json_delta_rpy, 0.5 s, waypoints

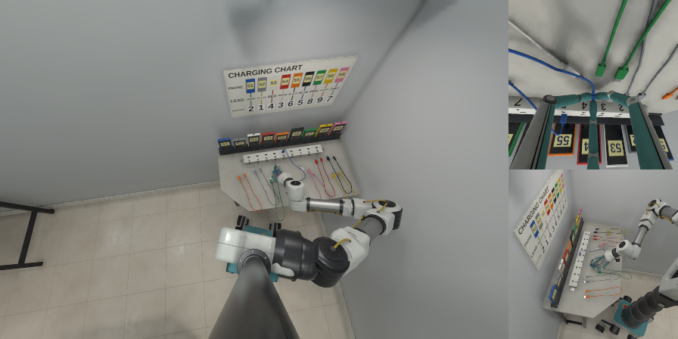R 462 -39 28, 58 34 -74, -11 94 34, 6, tips 0 -9 199, 8 5 199, -8 5 199. Base. Camera 34 3 1098, 35 8 -93, 20 -98 0

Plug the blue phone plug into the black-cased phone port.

{"arm": {"position": {"x": 0.4, "y": 0.3, "z": -11.5}, "rotation": {"roll": 0.1, "pitch": 0.0, "yaw": 0.2}, "grip": 0.00, "thumb": {"thumb_x": 0.0, "thumb_y": 4.2, "thumb_z": -1.2}, "index": {"index_x": -4.0, "index_y": -3.4, "index_z": -1.2}, "middle": {"middle_x": 4.3, "middle_y": -3.1, "middle_z": -2.0}}, "base": {"forward": 0.0, "left": 0.1, "turn_left": 0.0}}
